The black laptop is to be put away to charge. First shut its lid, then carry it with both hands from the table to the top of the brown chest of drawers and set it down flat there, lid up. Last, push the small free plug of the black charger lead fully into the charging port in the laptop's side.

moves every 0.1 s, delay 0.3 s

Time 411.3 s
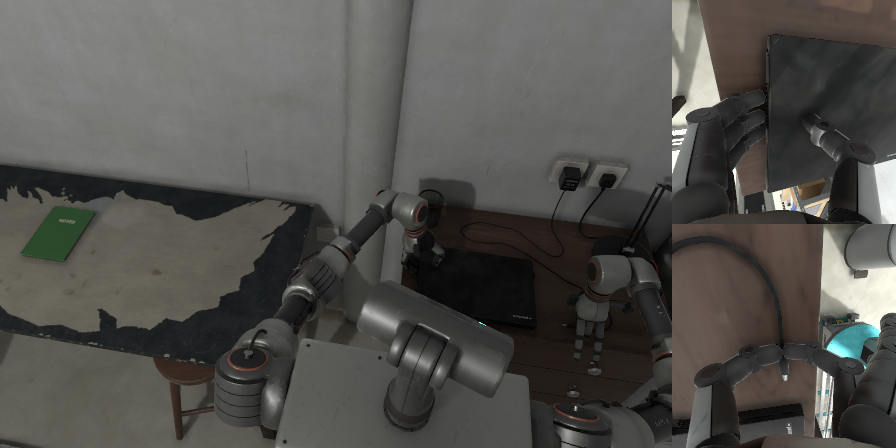C550 R663800416504599488482489402000t500489628i523597634m500506630r477597633e670742340 L565798467528596495594471482039t500530645i523472646m500472646r477472646e487745414

R500503545496501495500t500506497m500491495r500498502
R499503545496500495500i500499501m500490494
R495505537497500496500t500507496m500489493r500498501
R490509525498500497500
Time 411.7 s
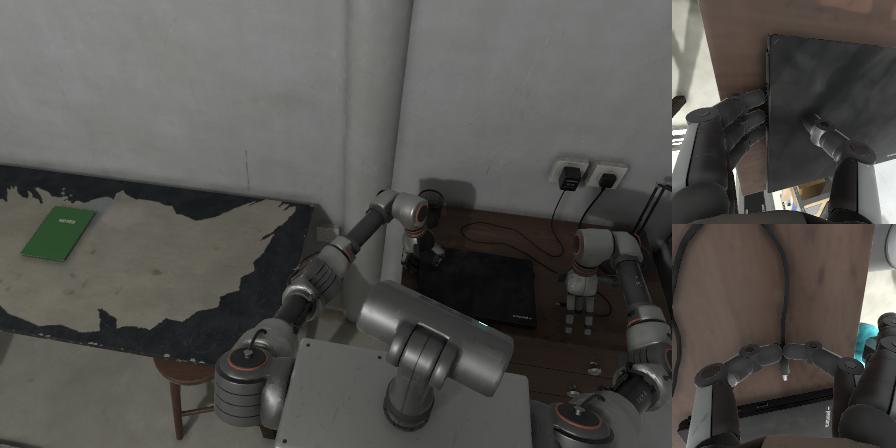C550 R662799433508598481480483404000t500489628i523595635m500506630r477596635e660741361 L565798467528596495594471482040t500530645i523472646m500472646r477472646e487745414

R489511514t500508495i500499500m500487492
R491510507i500498501r500499501 Lt500501501
R495506504t500509494m500486491
R499503502
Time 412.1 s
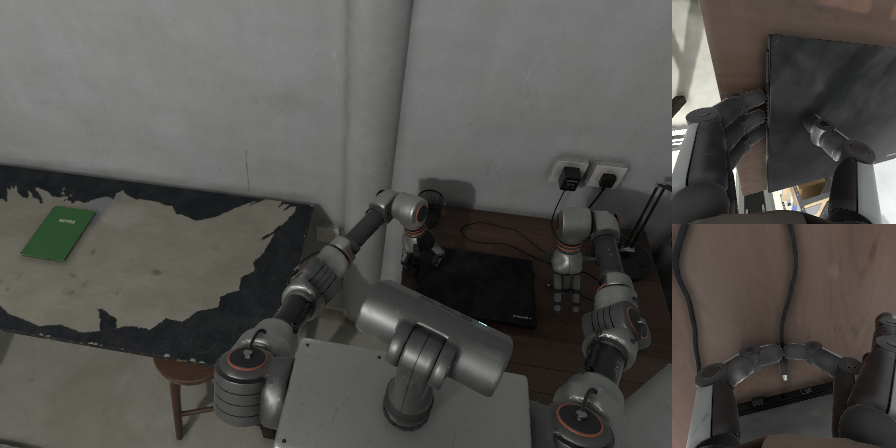C550 R659801448513596475479478405000t500489628i523594636m500506631r477593636e645734380 L565798467528596495594471482040t500530645i523472646m500472646r477472646e487745414

Rt500510494i500499501m500484490r500498501
hold
Rt500511493i500498501m500483489
R499502501t500512492i500498501m500482487r500499501
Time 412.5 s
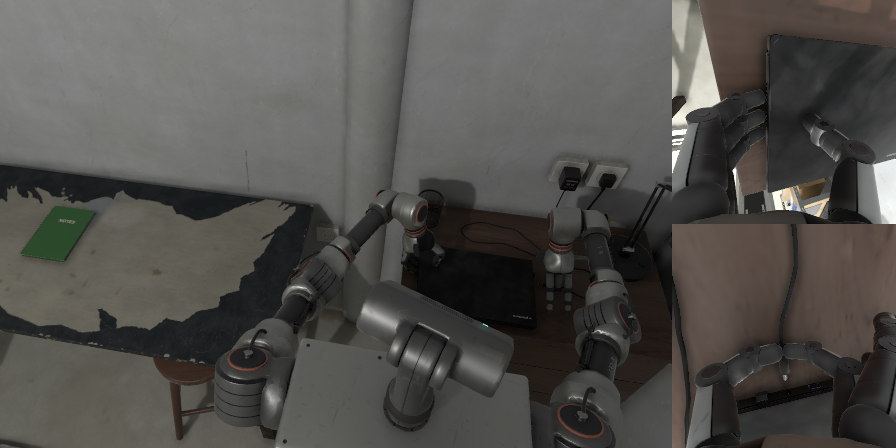C550 R657803449514596476479479405000t500489629i523593637m500506631r477593637e643735381 L565798467528596495594471482039t500530645i523472646m500472646r477472646e487745414

R496502502500500501500
R494502502t500513491i500499501m500481486r500498501
R492501502500500501500
R493501503500500501500t500514491i500498501m500479485r500498501
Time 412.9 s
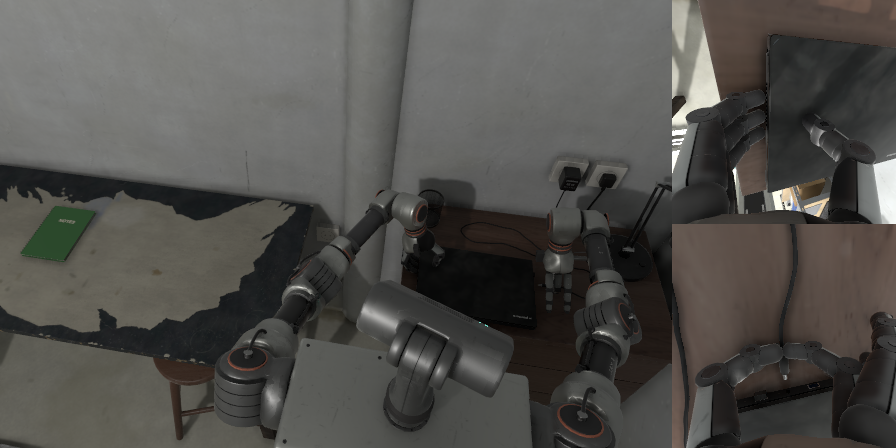C550 R656803449514596476479479405000t500490629i523590638m500506631r477591638e643735381 L565798467528596495594471482039t500530645i523472646m500472646r477472646e487745414

R495502503500500501500
R497502502t500515490i500498501m500478483r500499501
R498502502 Lt500501501
Rt500515488i500499501m500476481r500499501
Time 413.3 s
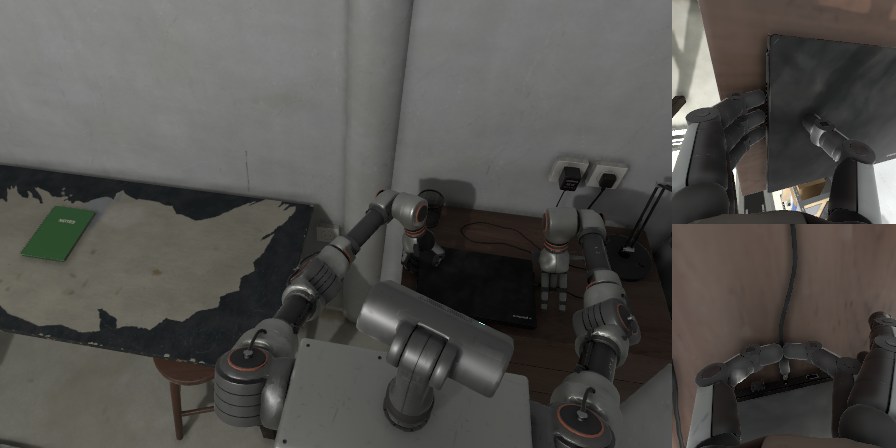C550 R653803450513596476479479404000t500490629i523589639m500506631r477589639e643736381 L565798467528596495594471482039t500530645i523472646m500472646r477472646e487745414

hold
Rt500516488i500498501m500475480r500498501
hold
Rt500517487i500498501m500474478 Lt500502501
R500502502
